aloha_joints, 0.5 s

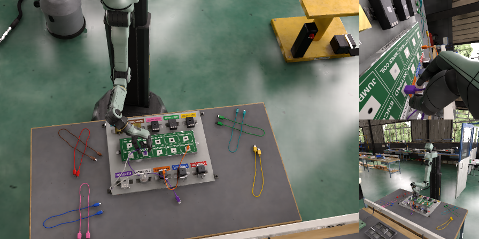R joints -3 5 107 49 -82 -108, 579 192 878, 61 24 -75, -27 96 9, 18, tips 20 31 149, 20 82 150, 8 53 88, -14 49 80. Torso joints 643. Base. Camera 1405 311 2754, -49 3 -87, -9 99 8
[-0.051, 0.095, 1.868, 0.863, -1.440, -1.885, 0.15, 0.020, 0.031, 0.149, 0.020, 0.082, 0.150, 0.008, 0.053, 0.088, -0.014, 0.049, 0.080, 0.643, 0.000, 0.000, 0.000]

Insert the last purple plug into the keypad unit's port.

[-0.048, 0.083, 1.898, 0.862, -1.452, -1.874, 0.14, 0.020, 0.032, 0.149, 0.020, 0.081, 0.150, 0.008, 0.053, 0.090, -0.014, 0.049, 0.080, 0.644, 0.000, 0.000, 0.000]
